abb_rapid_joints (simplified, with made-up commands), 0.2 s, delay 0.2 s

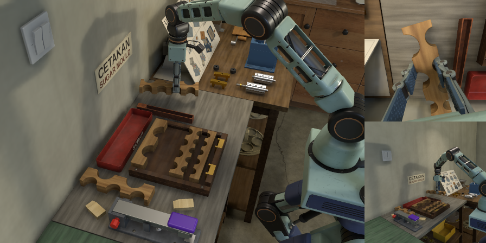R joints 4 46 -29 73 22 66 131, 594 -212 86, 1 0 -100, -26 97 -1, 39. Torso joints 271. Base. Camera 250 875 881, 21 -73 -65, -95 -30 3
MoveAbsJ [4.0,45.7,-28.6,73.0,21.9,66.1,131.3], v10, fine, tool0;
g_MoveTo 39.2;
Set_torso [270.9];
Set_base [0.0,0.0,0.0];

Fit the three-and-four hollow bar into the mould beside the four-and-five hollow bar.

MoveAbsJ [-3.2,36.5,-24.2,84.5,15.9,62.3,115.4], v300, fine, tool0;
g_MoveTo 29.6;
Set_base [-0.1,-0.1,0.0];
